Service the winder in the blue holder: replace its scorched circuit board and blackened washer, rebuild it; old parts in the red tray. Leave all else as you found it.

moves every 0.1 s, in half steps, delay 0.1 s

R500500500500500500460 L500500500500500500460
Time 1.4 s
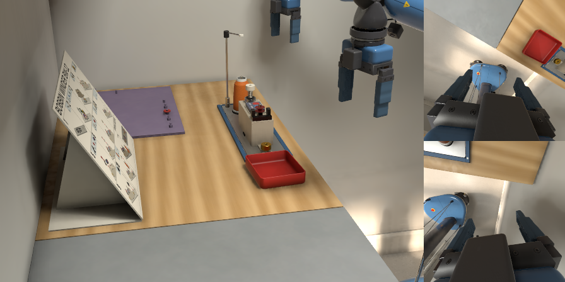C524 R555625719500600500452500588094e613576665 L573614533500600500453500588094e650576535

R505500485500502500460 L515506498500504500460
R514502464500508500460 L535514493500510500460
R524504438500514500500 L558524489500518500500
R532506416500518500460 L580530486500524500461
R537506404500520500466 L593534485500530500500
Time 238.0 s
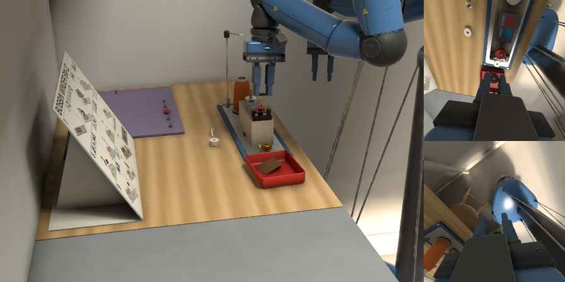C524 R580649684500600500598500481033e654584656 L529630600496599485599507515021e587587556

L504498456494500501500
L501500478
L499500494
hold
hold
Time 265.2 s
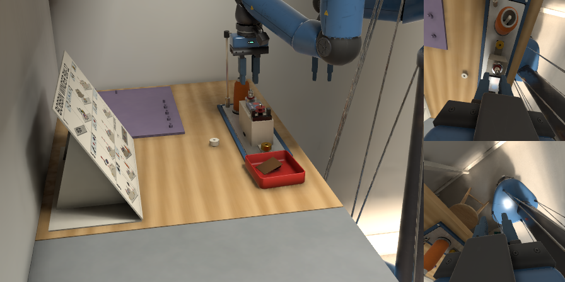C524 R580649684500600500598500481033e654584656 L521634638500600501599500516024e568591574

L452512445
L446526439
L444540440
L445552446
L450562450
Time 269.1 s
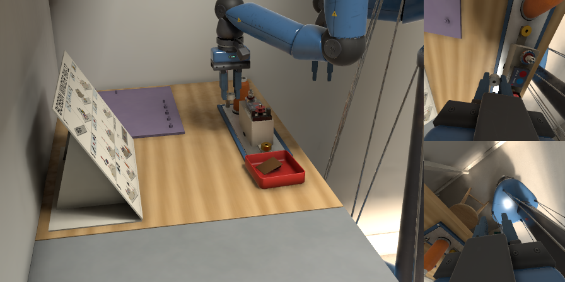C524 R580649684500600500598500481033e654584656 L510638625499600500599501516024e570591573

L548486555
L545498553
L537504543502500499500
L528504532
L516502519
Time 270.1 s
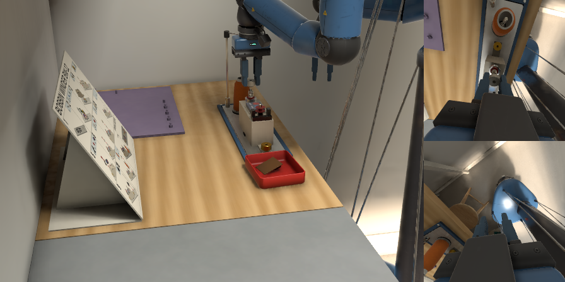C524 R580649684500600500598500481033e654584656 L523636640500600500599500516024e567591574

L499512498
L500510500
hold
hold
L500502500500546500500
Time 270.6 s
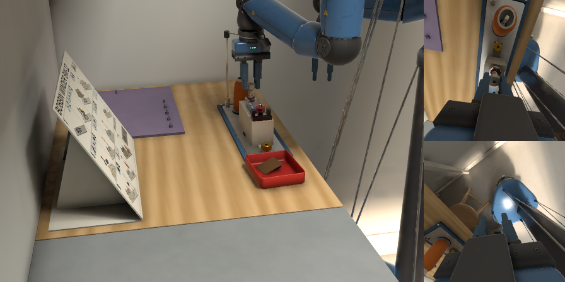C524 R580649684500600500598500481033e654584656 L523638640500600500599500516024e568591574

L500502500500590500500
L500502500500606500500
L500502500500608500500
L500502500500608500500
L500502500500608500500
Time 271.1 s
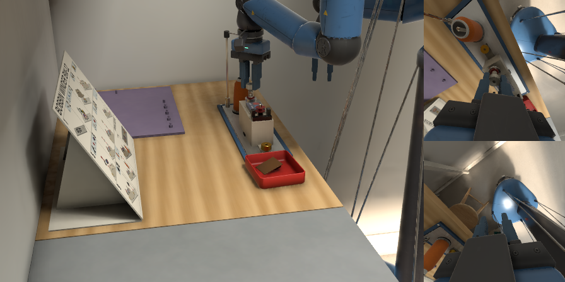C524 R580649684500600500598500481033e654584656 L523638640500600500578500437024e568591574

L500502500500608500500
L500502500500610500500
L500502500500610500500
L500502500500600500500
L500498500500562500500
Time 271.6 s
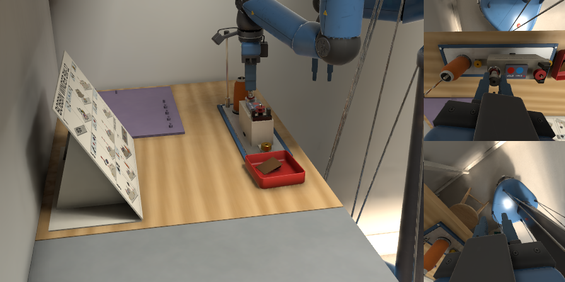C524 R580649684500600500598500481033e654584656 L523639640500600500488500401024e567591574

L500496500500522500500
hold
L502494499
hold
hold
L500494500500506500510
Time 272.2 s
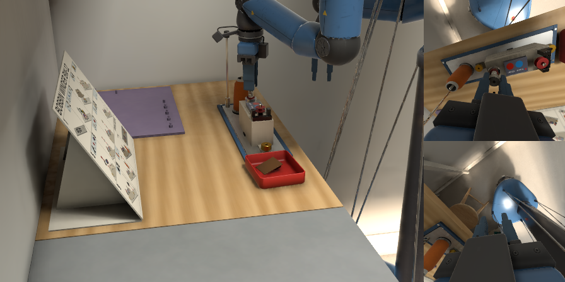C524 R579649684500600500598500481033e654584656 L523638640500600500470500405024e568591574

L500494500500500500500
L500496500500460500500
L500496500500416500500
L500496500500396500500
L502500499500394500500
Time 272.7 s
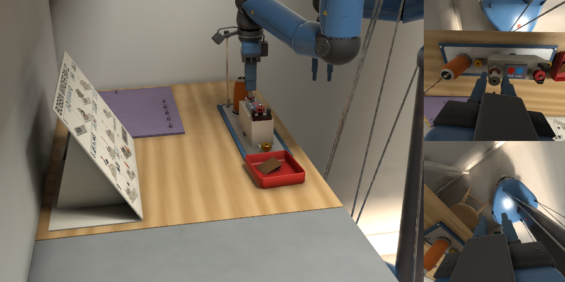C524 R580649684500600500598500481033e654584656 L523638640500600500510500400034e567591574

L502500499500394500500
L500500500500392500500
L500502500499392498500
L500502500499392498500
L500500500500394500500
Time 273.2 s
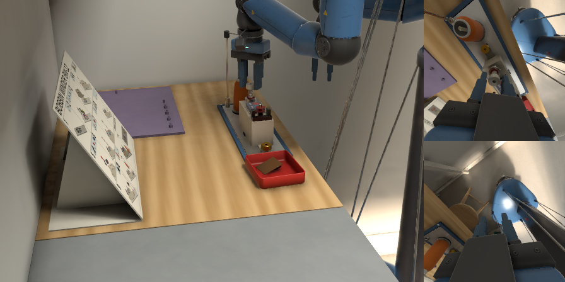C524 R580649684500600500598500481033e654584656 L523638640500600500590500457034e568591574

L500500500500392500500
L502500499500392500500
L499500498500394500500
L499500498500394500500
L500500500500392500500
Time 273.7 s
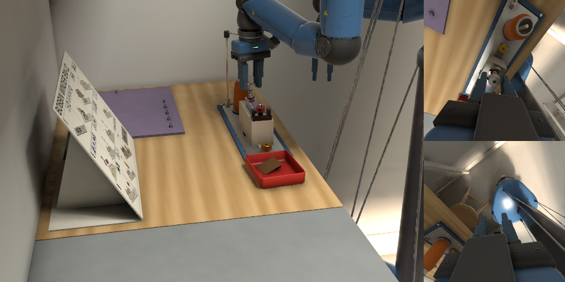C524 R580649684500600500598500481033e654584656 L523638640500600500584500554034e568591574

L500500500500392500500
L500500500500394500500
L500500500500392500500
L500500500500392500500
L500500500500394500500
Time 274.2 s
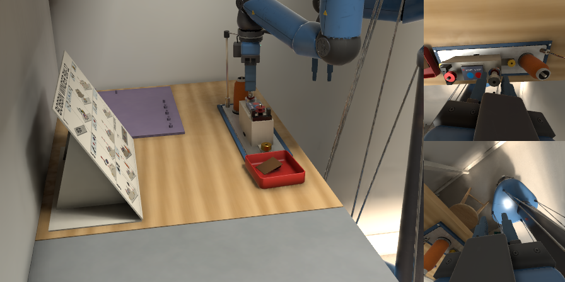C524 R580649684500600500598500481033e654584656 L523638640500600500497500600034e568591574

L500500500500394500500
L500500500500392500500
L500500500500398500466
L500500500500434500500
L500500500500480500500
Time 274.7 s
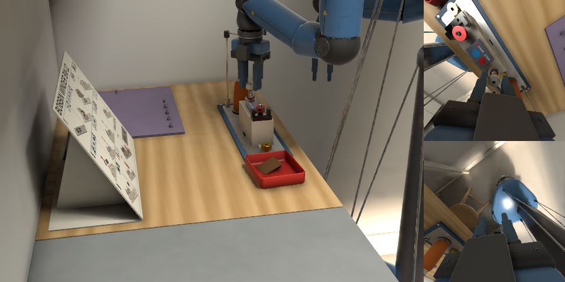C524 R580649684500600500598500481033e654584656 L523639640500600499416500555034e567591575

L502500499500538500500
L502500499500584500500
L500500500500604500500
L500500500500608500500
L500500500500608500500
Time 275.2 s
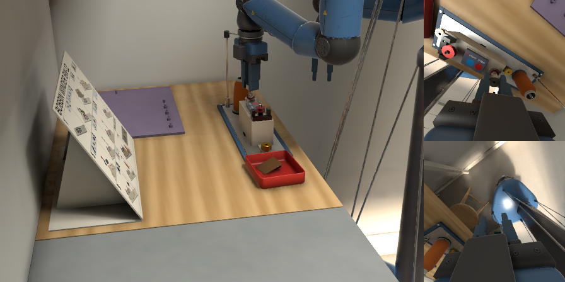C524 R580649684500600500598500481033e654584656 L523639640500600499460500592023e567591574

L500500500500608500500
L500500500500608500500
L500500500500606500500
L500500500500606500500
L500500500500608500500
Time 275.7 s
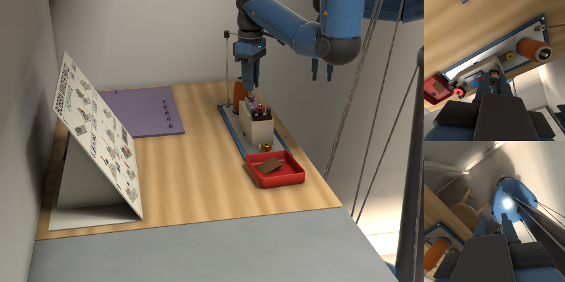C524 R580649684500600500598500481033e654584656 L523639640499600500557500582023e568591574

L500500500500608500500
L500500500498608501500
L499500498498608501500
L499500498500608500500
L499500498500606500500
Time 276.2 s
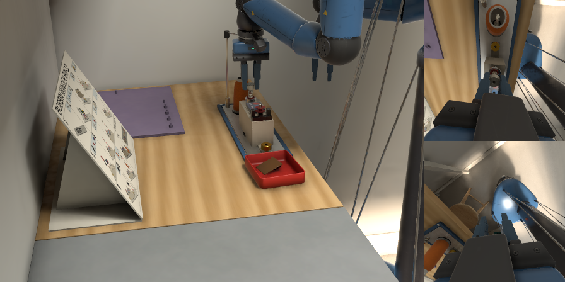C524 R580649684500600500598500481033e654584656 L523639640500600501600500493022e568591574

L499500498500606500500
L499500498500608500500
L499500498500608500500
L499500498501608502500
L499500498501608502500
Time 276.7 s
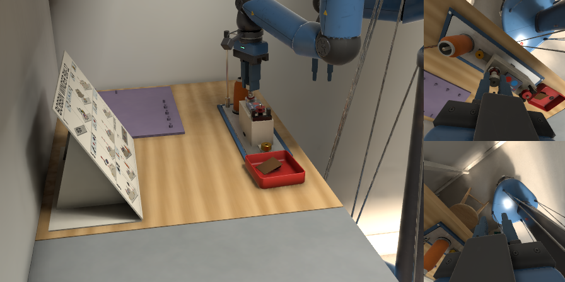C524 R580649684500600500598500481033e654584656 L523639640501600500546500411022e568591574

L499500498500608500500
L500500500500600500500
L500500500500562500500
hold
hold
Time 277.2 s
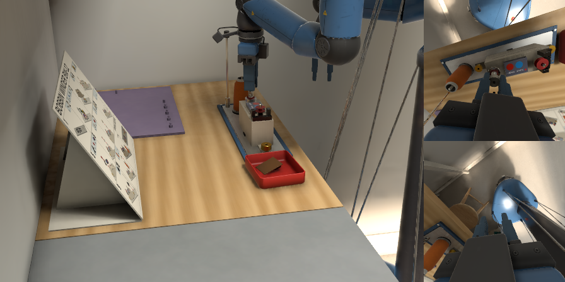C524 R580649684500600500598500481033e654584656 L523639640500600500470500405022e567591574

hold
L499500498500504500512
L499500498500500500500
L500500500501460502500
L500500500501416502500
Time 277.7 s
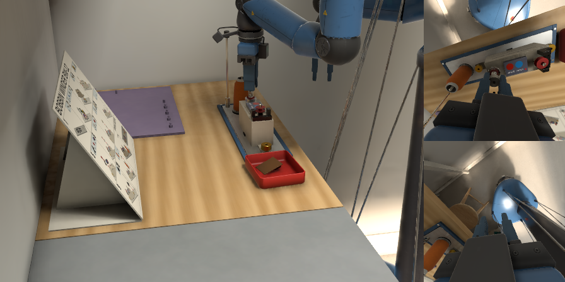C524 R580649684500600500598500481033e654584656 L523639640500600499473500404022e567591574

L500498500500396500500
L500498500500394500500
L498500501500392500500
L500500500500392500500
L500500500500392500500
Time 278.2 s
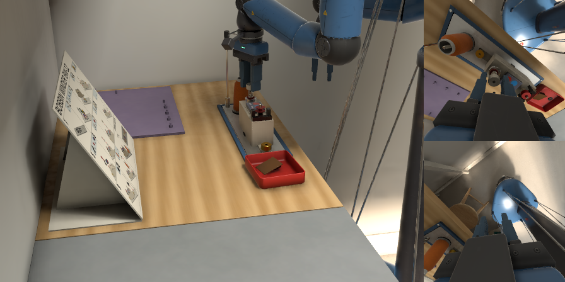C524 R580649684500600500598500481033e654584656 L523639640500600500565500424034e568591574

L500500500500394500500
L500500500500394500500
L500500500500392500500
L500500500500392500500
L500498500500394500500
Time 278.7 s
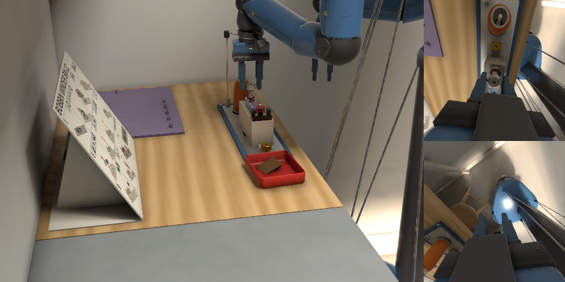C524 R580649684500600500598500481033e654584656 L523639640500600500599500517034e568591574

L500498500500394500500
L500500500500392500500
L500500500500392500500
L500500500500394500500
L500500500500394500500
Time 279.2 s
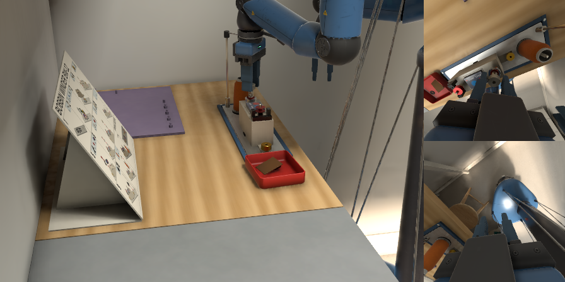C524 R580649684500600500598500481033e654584656 L523639640500600500537500593034e568591574

L500500500500392500500
L500498500500392500500
L500498500500392500500
L500500500500392500500
L502500499500400500466
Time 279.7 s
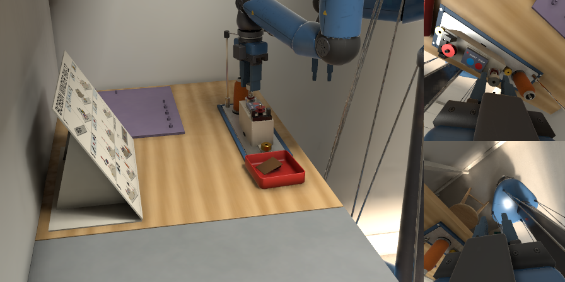C524 R580649684500600500598500481033e654584656 L523639640500600500440500580034e567591574

L502500499500434500500
L500500500500480500500
L500500500500538500500
L500500500501584502500
L500500500500604500500
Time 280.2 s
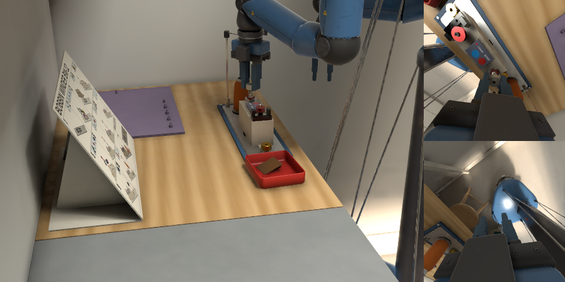C524 R580649684500600500598500481033e654584656 L523639640500600500427500568024e567591574

L500500500500608500500
L500500500500608500500
L500500500500606500500
L500500500500606500500
L500500500500608500500
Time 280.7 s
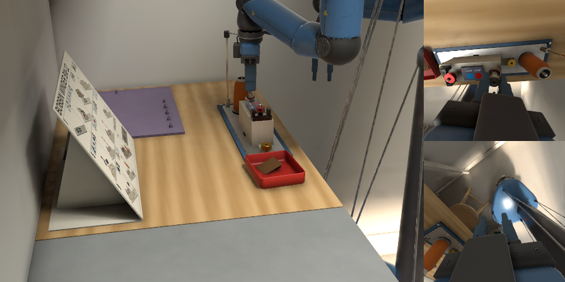C524 R580649684500600500598500481033e654584656 L523639640500600500520500598024e568591574

L500500500500608500500
L500500500500608500500
L500500500500608500500
L500500500500606500500
L500500500500606500500
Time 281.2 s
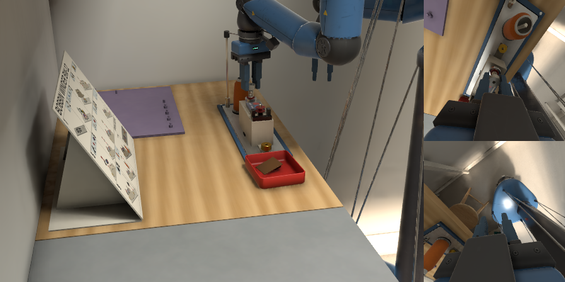C524 R580649684500600500598500481033e654584656 L523639640500600500594500534024e568591574

L500500500500608500500
L500500500500608500500
L500500500500608500500
L500500500500606500500
L500500500500606500500
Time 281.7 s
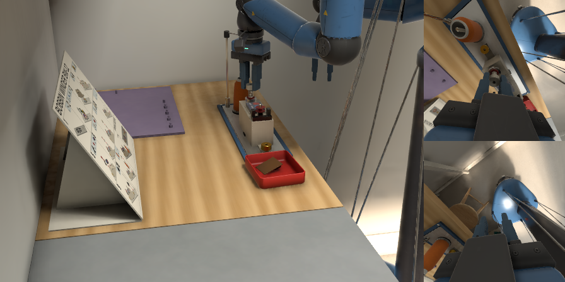C524 R580649684500600500598500481033e654584656 L523639640500600500578500437024e568591574

L500500500500608500500
L500500500500608500500
L500500500500608500500
L500500500500600500500
L500500500500562500500
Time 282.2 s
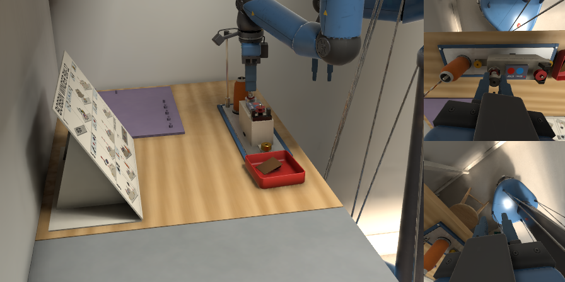C524 R580649684500600500598500481033e654584656 L523639640500600500488500401024e568591574

L500500500500522500500
hold
hold
L500500500500504500510
L500500500500500500500
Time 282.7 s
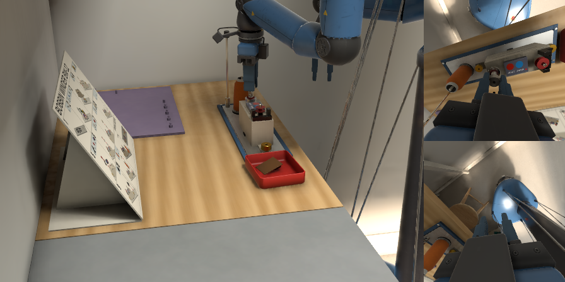C524 R580649684500600500598500481033e654584656 L523639640500600500469500405024e568591574

L500500500500460500500
L500500500500416500500
L500500500500396500500
L500498500500392500500
L500498500500392500500
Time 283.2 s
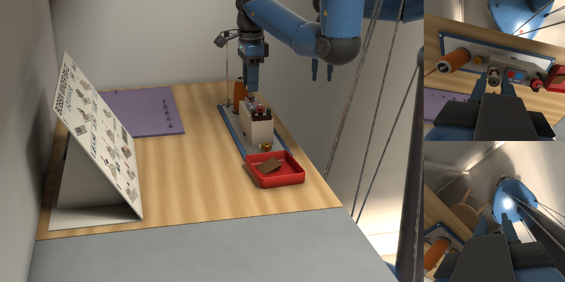C524 R580649684500600500598500481033e654584656 L523639640500600500530500404034e568591574

L500500500500392500500
L500500500500394500500
L500500500500394500500
L500500500500392500500
L500500500500392500500
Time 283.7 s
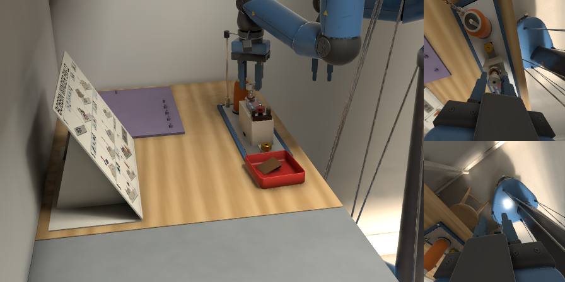C524 R580649684500600500598500481033e654584656 L523639640500600500597501476034e568591574

L499500498500392500500
L499500498500394500500
L500500500502394499500
L500498500502392499500
L502498499500392500500
